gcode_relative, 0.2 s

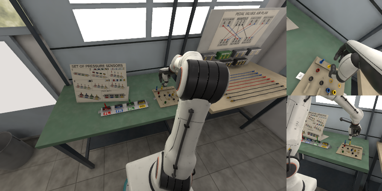R 651 -241 940, 0 1 -100, 100 -6 0, 8, tips 25 45 154, 25 88 156, 9 62 105, -14 57 94, -30 56 85. Base. Camera 20 131 1492, 68 -21 -70, -30 -95 0

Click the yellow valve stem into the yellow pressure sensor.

G91 G1 X1.7 Y-9.2 Z-7.0 A-0.1 B0.1 C0.2 S8.0
